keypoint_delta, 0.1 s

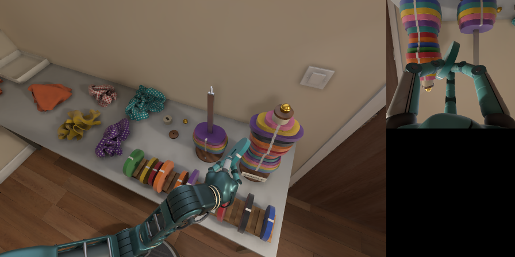R 81 568 259, 33 43 84, -70 -49 52, 9, tips 0 -23 152, 7 4 148, -7 4 152. Base. Camera 1692, -5 82 57, 100 6 0

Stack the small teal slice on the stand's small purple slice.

R480481525503471512518476502t500516493i494496496m517488487 B500500500
